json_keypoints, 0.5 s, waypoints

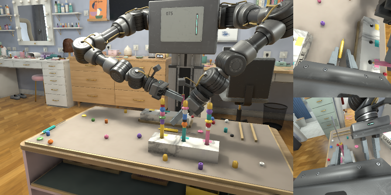R 424 59 125, 1 94 -34, 100 -1 0, 12. L 521 58 61, -1 -64 -77, -100 1 0, 24. Base. Camera 1298 206 355, -92 -31 -25, -32 95 0
{"right": {"points": [422.8, -53.9, 166.3, 408.5, 59.0, 125.1, 440.1, 58.6, 125.1]}, "left": {"points": [522.1, 134.7, 153.1, 499.4, 58.1, 61.0, 543.0, 57.7, 60.9]}, "base": [0.0, 0.0, 0.000]}

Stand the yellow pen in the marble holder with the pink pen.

{"right": {"points": [422.3, -53.4, 146.7, 409.3, 59.8, 106.4, 438.0, 59.4, 106.3]}, "left": {"points": [523.1, 135.7, 124.2, 500.3, 59.0, 32.1, 543.9, 58.6, 32.0]}}
